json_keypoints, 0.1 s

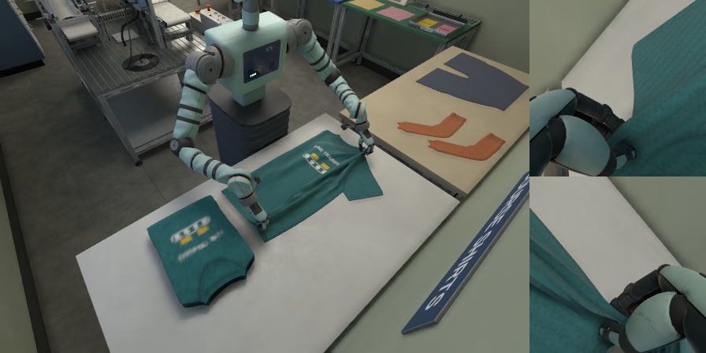R 510 -347 47, 2 0 -100, 100 0 2, 0, tips 14 35 103, 18 47 105, 3 48 105. L 516 264 47, 3 0 -100, -100 0 -3, 1, tips 14 -35 103, 20 -49 105, 4 -50 105. Base. Camera 884 -634 928, -48 39 -78, 63 78 0
{"right": {"points": [507.6, -347.2, 167.4, 500.3, -347.3, 47.2, 520.5, -347.3, 47.6], "thumb": [14.1, 34.6, 103.0], "index": [18.1, 47.2, 104.5], "middle": [3.3, 47.7, 104.5]}, "left": {"points": [512.4, 264.1, 166.8, 504.9, 264.1, 46.6, 526.2, 264.1, 47.1], "thumb": [14.3, -35.4, 102.5], "index": [20.1, -48.6, 104.5], "middle": [4.3, -49.9, 105.0]}, "base": [0.0, 0.0, 0.000]}

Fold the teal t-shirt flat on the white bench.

{"right": {"points": [510.2, -347.8, 190.4, 503.0, -347.8, 70.2, 522.9, -347.8, 70.7], "thumb": [16.5, 60.8, 88.7], "index": [16.9, 28.6, 95.2], "middle": [3.7, 39.6, 100.8]}, "left": {"points": [515.1, 264.4, 190.0, 508.0, 264.4, 69.8, 528.0, 264.3, 70.3], "thumb": [17.1, -60.1, 89.3], "index": [16.1, -29.6, 95.5], "middle": [4.3, -40.2, 100.6]}}
